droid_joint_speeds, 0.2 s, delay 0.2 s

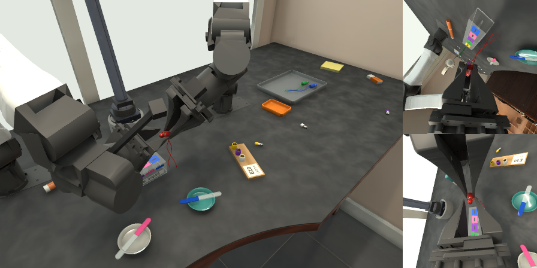R joints 30 9 119 52 29 116, 245 0 137, -44 75 -49, 88 25 -40, 23. L joints 37 -10 125 30 45 -14, 233 29 125, -11 -81 -58, 88 20 -44, 13. Camera 623 -146 447, -66 43 -61, 54 84 0

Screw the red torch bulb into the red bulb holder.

[-0.08, 0.05, -0.10, 0.20, 0.00, -0.34, 0.70, 0.00, 0.00, 0.00, 0.00, 0.00, 0.00, 0.96]
